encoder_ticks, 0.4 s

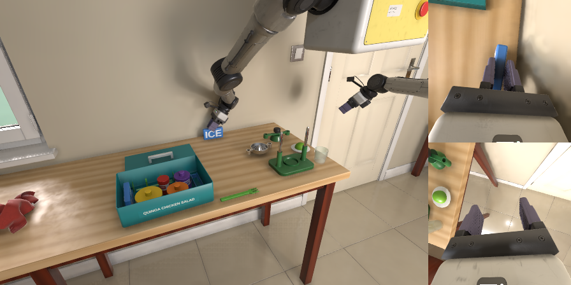R joints -43 14 17 124 43 -49 147, 237 -342 161, 61 21 -77, 32 -95 0, 70. L joints 48 13 -85 43 28 -79 -51, 569 253 67, 12 60 -79, 98 -19 0, 20. Torso joints 581. Base. Camera -473 706 568, 81 -36 -46, -43 -90 -5
1556,2208,2243,3463,2534,1489,3718,70,2591,2191,1081,2539,2367,1153,1467,20,581,0,0,2048

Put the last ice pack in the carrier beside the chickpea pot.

1555,2207,2242,3463,2533,1490,3718,70,2595,2267,1077,2692,2358,1098,1476,16,581,0,0,2048
